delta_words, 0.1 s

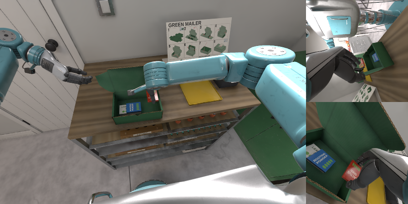R -4 430 378, 9 100 1, -14 0 99, 66, tips 15 5 124, 21 85 125, 4 86 125. L -274 332 387, 59 65 48, -63 0 77, 34, tips 15 -23 124, 21 -71 126, 4 -72 126. Base. Camera 546, 0 79 61, 100 0 0

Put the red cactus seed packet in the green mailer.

R left 14 down 14 near 2 tipaway 0 close 15t500507500i500496500m500498500 L right 0 open 1t500500501i500500500m500500500 B500500500
